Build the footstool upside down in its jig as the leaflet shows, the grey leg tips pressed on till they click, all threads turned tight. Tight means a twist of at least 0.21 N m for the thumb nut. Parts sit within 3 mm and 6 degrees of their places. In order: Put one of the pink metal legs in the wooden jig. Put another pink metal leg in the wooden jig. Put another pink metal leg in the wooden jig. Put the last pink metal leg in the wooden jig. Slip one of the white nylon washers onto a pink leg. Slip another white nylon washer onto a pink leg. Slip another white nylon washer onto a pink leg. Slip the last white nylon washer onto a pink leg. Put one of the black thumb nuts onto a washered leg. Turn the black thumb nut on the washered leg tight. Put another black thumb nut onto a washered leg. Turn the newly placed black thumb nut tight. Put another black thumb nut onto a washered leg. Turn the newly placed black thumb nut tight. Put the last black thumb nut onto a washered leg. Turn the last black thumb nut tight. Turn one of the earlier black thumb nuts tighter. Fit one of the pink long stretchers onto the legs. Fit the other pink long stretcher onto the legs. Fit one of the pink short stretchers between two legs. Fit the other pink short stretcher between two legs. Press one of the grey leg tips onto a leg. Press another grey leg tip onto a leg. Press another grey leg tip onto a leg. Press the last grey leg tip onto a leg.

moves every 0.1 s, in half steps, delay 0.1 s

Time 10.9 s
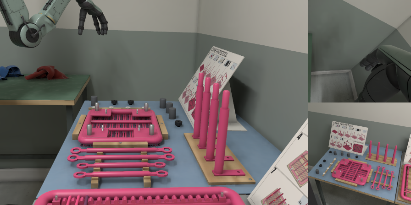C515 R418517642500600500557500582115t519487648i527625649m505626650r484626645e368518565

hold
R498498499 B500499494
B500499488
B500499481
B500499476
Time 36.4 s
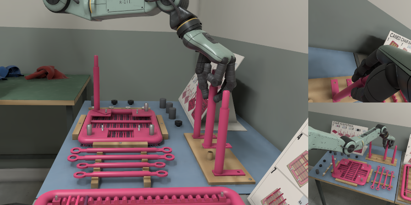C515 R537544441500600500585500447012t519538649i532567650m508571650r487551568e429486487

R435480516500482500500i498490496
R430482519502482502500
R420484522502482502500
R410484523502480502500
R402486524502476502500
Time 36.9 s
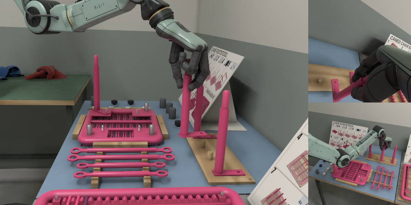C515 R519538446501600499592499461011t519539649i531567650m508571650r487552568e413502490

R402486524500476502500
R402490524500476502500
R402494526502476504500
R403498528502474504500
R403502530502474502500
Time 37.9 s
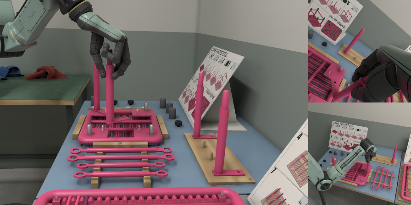C515 R466536461501600500600499507011t519539649i531567650m508571650r487552568e377521501

R454506506502486502500
R478502501502492502500
R494502499
hold
R500500500500500502500
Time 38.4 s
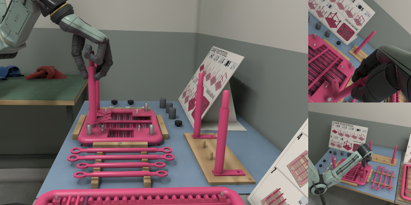C515 R455538463501600500598499518011t519539649i531567650m508571650r487552568e371523503

R498498502
R493500507
R486504514
R482504518
R484502518
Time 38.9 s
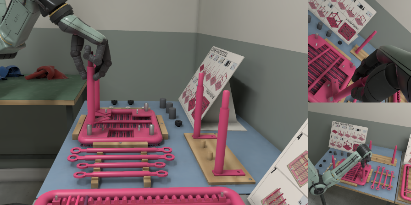C515 R453538464500600500598500518011t519539649i531567650m508571650r487552568e370523505

R489502511
hold
hold
hold
R502504500498500498500
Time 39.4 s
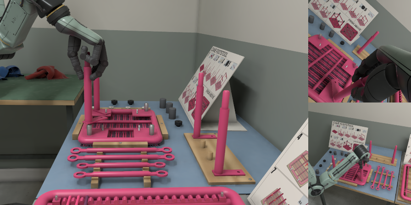C515 R451539467500600500598500518011t519539649i531567650m508571650r487552568e367524507

R502510500
R500514502
R500514500
R500516500
R500518500500500498500
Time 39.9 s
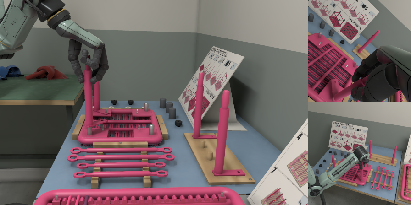C515 R451542467501600499598500518011t519539649i531567650m508571650r487552568e366524508

R500518500
R498518500t503518494i497489496
R498520500
R500520500
R500512500
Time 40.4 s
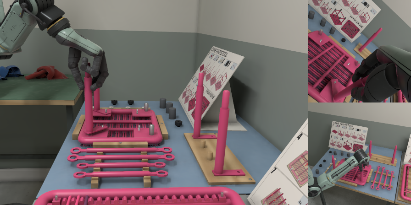C515 R451547467501600499598499518011t519539649i531567650m508571650r487552568e364525510

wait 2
Rt501509498i499495498m500496498
Rt500499500i500499500m500499500
Ri500501500m500501500
hold
Rt500500499i500501500m500501500
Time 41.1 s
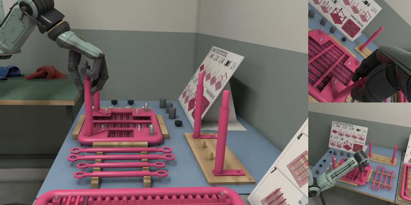C515 R451549467502600499598499518015t519536649i531569650m508572650r487552568e363525511

Rt500499500i500501500m500501500
Rt500495500i500506500m500505500r500500501
Rt501491500i500514499m500510499r500498505
Ri499514499m500510499r500497508
Rt500496500i499509500m500506500r500497508
Rt500501500i500502500r500499506
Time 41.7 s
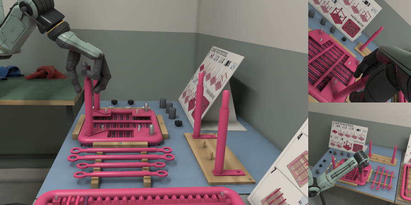C515 R451549467502600499598499518035t520528648i531582649m508583649r487549574e363525511

Rr500500504
Ri500499500m500499500r500500503
hold
hold
R500482500
R500462500
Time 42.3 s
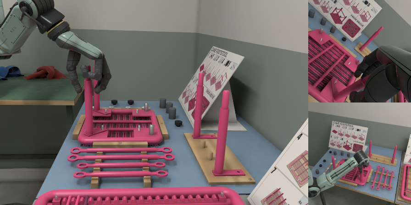C515 R451549467502600499598499518033t520530648i531583650m508583650r487549579e363525511

R502444500
R502434500t500499500i500501500m500501500
R504424498498502502500
R507418495498506502500
R522418485498510502500
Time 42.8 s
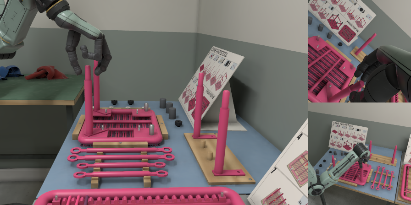C515 R452533467501600498598499518035t520529648i531583650m508583650r487549579e369524505

R539422473496516502500
R558436461496520500500
R571452455498522500500
R579468454498526500500
R583476455496528499500
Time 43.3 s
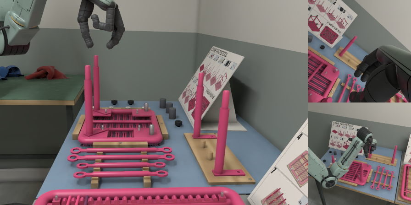C515 R464514458500600495600500502035t520529648i531584650m508584650r487549579e386517493

R587482457494530499500
R588486459494532499500
R582490464494530499500
R572492467494526499500
R553494475496520499500
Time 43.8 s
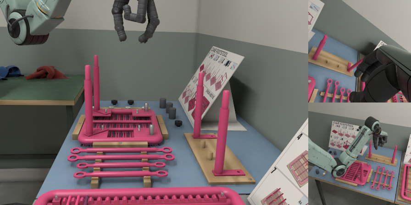C515 R487509447497600493597501474035t520529648i531584650m508584650r487549579e403508488

R534496486496514499500
R515498494
R504500498
hold
hold
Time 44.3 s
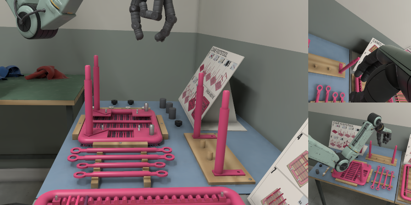C515 R496508443496599491593500464035t520529648i531584650m508584650r487549579e409504488

hold
R500508500e498508500
R500520500e498522500
R500532500e500534500
R500542500e498542502
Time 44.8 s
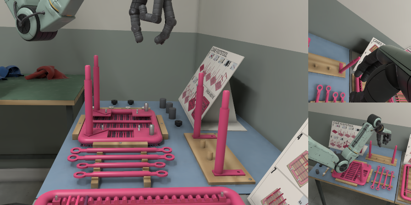C515 R495510443497599490593500464035t520529648i531584650m508584650r487549579e409506488

R500552500e495546505
R500550500e496544502
R500540500e498542500
R500536500e500540500
R500538500e500540500
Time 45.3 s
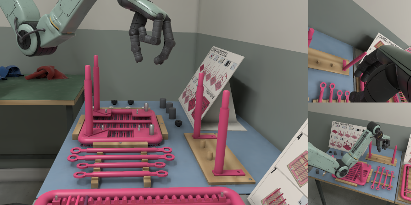C515 R496523443497599490593500464035t520529648i531584650m508584650r487549579e408518488

R500540500e500540500
R500542500e498542502
R500540500e500540500
R500538502e500540500
R500536502e500540500
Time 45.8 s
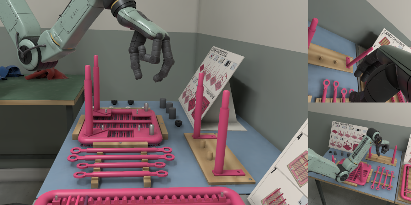C515 R496534443497599490593500464035t520529648i531584650m508584650r487549579e408529488

R500536500e500540500
R500528500e504536498
R500516500e504524498
hold
hold
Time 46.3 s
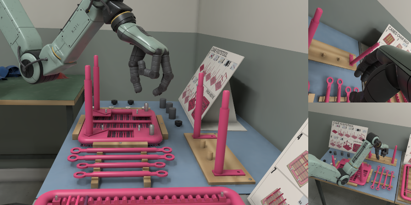C515 R496542443497599490593500464035t520529648i531584650m508584650r487549579e409539488

hold
hold
hold
R513488492502506500500
R528474482502512498500
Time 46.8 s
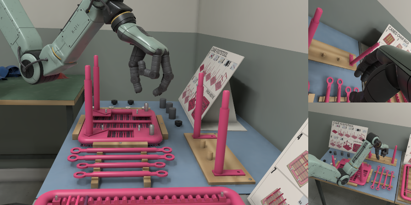C515 R496542443496600491593500463035t520529648i531584650m508584650r487549579e409539488

R549462470504518498500
R566458460504524498500
R579458454504528498500
R583464453504528498500
R581472454501526496500
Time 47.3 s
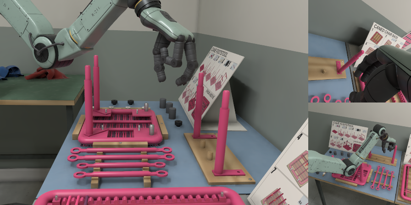C515 R512532433496600496583501444035t520529648i531584650m508584650r487549579e422525482

R577480456500526496500
R568488461500524496500
R559496469500522496500
R553500473500520496500
R550504478499520494500
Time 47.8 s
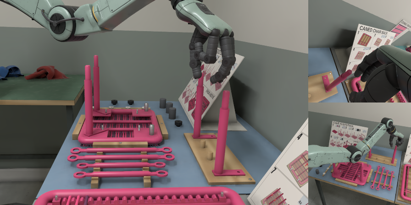C515 R531529423497600499568502427035t520529648i531584650m508584650r487549579e436504478

R540512483499520494500
R529514488499516494500
R513508494500508496500
hold
hold
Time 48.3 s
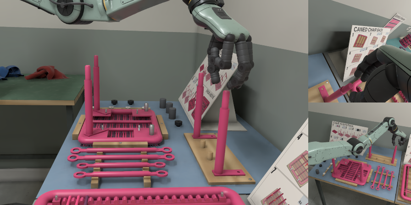C515 R539531420500600500558500419035t520529648i531584650m508584650r487549579e442492477

hold
R504518503
R507536505
R507550507
R507558505500500498500
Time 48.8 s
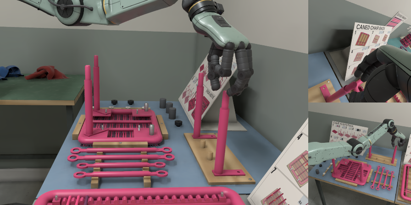C515 R540536420500600500558500419035t520529648i531584650m508584650r487549579e442493478

R504564503
R500566502
R500554500
R500538500
R500518500
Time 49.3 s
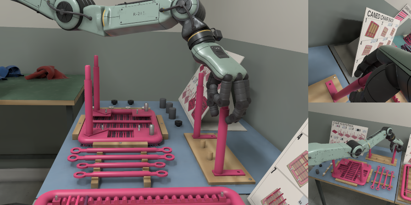C515 R541552421500600500558500419035t520529648i531584650m508584650r487549579e441496479

hold
R500500500
Rt500501500i500499500m500498500
Rt500504500i500496500m500495500
hold
Rt500504500i500496500m500495500
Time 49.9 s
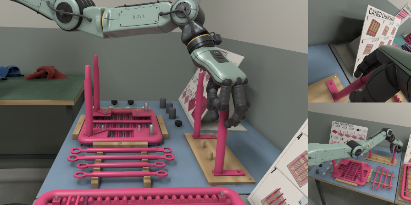C515 R541554421501600500558499419031t520531648i531581650m508581650r487549579e441497479

Rt500504500i500496500m500495500
Ri500496500m500495500
Rt500503500i500495500m500495500
Rt500503500i500495500m500495500
Rt500504500i500495500m500495500
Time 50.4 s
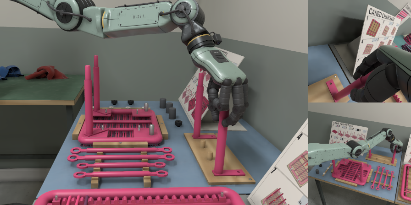C515 R541554421501600500558499419019t520536649i531575650m508573650r487549579e441497479

Rt500504500i500495500m500495500
Rt499500500i500499500m500499500
Rt500506498i499498499m500497498r500500499
Rt501514496i499495498m500494497r500500496
Rt502519494i499492497m500492496
Rt501517495r500500496
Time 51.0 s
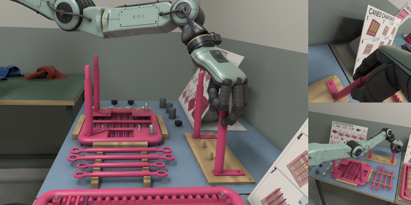C515 R541554421501600500558499419013t520538648i530572650m508570650r487549577e441497479

Rt501517495i499491497m499491496r500500497
Rr500500497
Rr500501497
Rr500501497
R500496500
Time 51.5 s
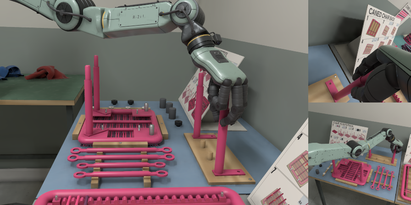C515 R541554421501600500558499419011t520539648i531571650m507569650r487549572e441497479

R500480500r500501497
R500462500
R498452502500492500500
R497454506500482500500r500501498
R494466515500472500500
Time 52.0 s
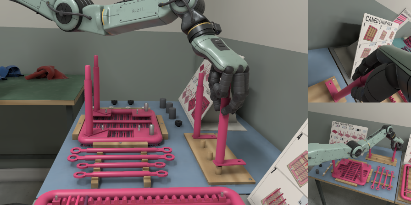C515 R541546422501600500562499421011t520539648i531571650m507569649r487550569e441497479

R491476521500466502500
R491480523502464500500
R489482526502464500500
R489486528500462500500
R489488528500462500500
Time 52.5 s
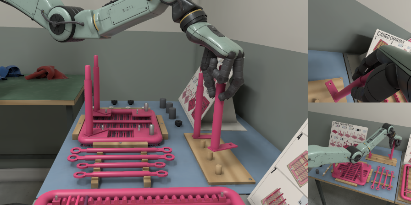C515 R538540428501600499584499445011t520539648i531571650m507569649r487551567e436505478

R490488530502464502500
R488488530502464502500
R488488530502462500500
R487490528502462500500
R490490530502464500500
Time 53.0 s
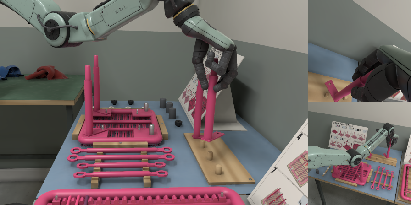C515 R535536436501600499598499478011t520539648i531571650m507569649r487551567e433509476

R490492530502464502500
R490492530502464502500
R489490528502464500500
R489492526502466500500
R491492521502472500500
